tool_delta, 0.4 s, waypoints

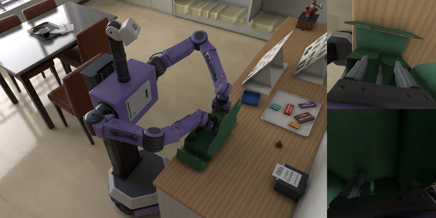R 194 1154 982, 29 87 40, -81 0 58, 92. L 264 1089 1004, 2 100 -2, 81 -2 -58, 67. Base. Camera 1174, -4 71 71, 100 6 0

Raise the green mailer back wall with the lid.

R503498510500500500499 L504497515503500500501 B500500500
